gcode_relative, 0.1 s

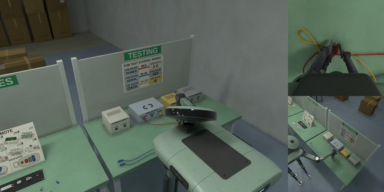R 679 -410 831, -11 5 -99, 40 92 0, 21. Base. Camera -446 599 1966, 75 -43 -50, -51 -86 -2

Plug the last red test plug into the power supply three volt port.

G91 G1 X1.0 Y-0.8 Z-1.9
